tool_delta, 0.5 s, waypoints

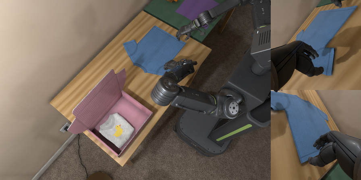R 278 1070 830, 0 100 0, -100 0 3, 32, tips 13 19 104, 18 63 105, 4 64 105, -10 64 102, -23 65 92. L 187 1068 595, 0 100 0, 60 0 -80, 32, tips 13 -19 104, 18 -62 105, 4 -65 105, -10 -64 102, -23 -66 92. Base. Camera 1116, -4 92 40, 100 4 0

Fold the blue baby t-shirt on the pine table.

R499500503500500499503t500497501i500500501m500498500r500500500l500500500 L504502505500500501503t500503500i500500500m500502500r500500500l500500500 B500500500
